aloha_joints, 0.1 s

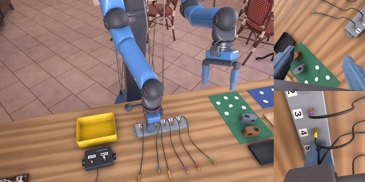R joints -7 21 53 0 -74 -75, 538 -157 37, 0 0 -100, 99 -13 0, 8. L joints -14 9 102 0 -86 125, 566 99 233, 41 -10 -91, -85 -39 -35, 94. Torso joints 845. Camera 924 -349 688, -66 23 -71, 34 94 -1
[-0.237, 0.161, 1.775, -0.003, -1.496, 2.187, 1.00, -0.127, 0.371, 0.918, 0.002, -1.287, -1.310, 0.08, 0.845]

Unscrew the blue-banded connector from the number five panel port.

[-0.237, 0.158, 1.779, -0.003, -1.497, 2.187, 1.00, -0.128, 0.365, 0.932, 0.002, -1.296, -1.308, 0.05, 0.845]
